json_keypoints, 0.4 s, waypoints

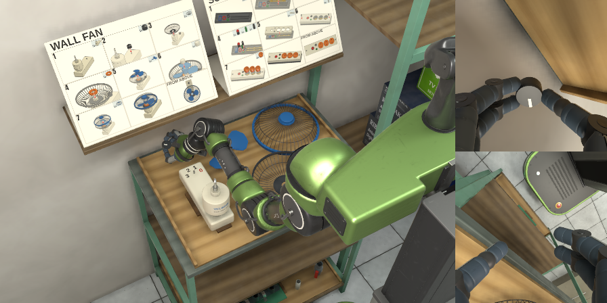R 263 -200 920, 1 22 -98, -85 52 11, 51, tips 0 -35 145, 12 33 147, -12 33 147. L 766 308 943, 79 22 -57, -56 64 -53, 21, tips 0 19 144, 12 -19 146, -12 -19 146. Base. Camera -407 675 2354, 57 -29 -77, -47 -88 -1
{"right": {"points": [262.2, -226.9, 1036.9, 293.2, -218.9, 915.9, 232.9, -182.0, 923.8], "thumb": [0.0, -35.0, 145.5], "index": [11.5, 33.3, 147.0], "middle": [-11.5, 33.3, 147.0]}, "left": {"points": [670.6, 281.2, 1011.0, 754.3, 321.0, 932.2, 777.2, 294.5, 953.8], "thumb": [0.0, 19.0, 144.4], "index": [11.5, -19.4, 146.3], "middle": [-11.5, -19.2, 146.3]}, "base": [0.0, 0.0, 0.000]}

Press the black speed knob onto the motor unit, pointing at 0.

{"right": {"points": [262.2, -226.8, 1036.8, 293.5, -219.0, 915.8, 232.8, -181.9, 923.7], "thumb": [0.0, -34.8, 145.8], "index": [11.5, 33.6, 147.0], "middle": [-11.5, 33.6, 147.0]}, "left": {"points": [661.8, 261.4, 1007.6, 751.1, 300.0, 936.2, 765.2, 299.5, 958.4], "thumb": [0.0, 7.4, 140.1], "index": [11.5, -9.2, 143.3], "middle": [-11.5, -9.1, 143.2]}, "base": [0.1, -0.1, 0.000]}
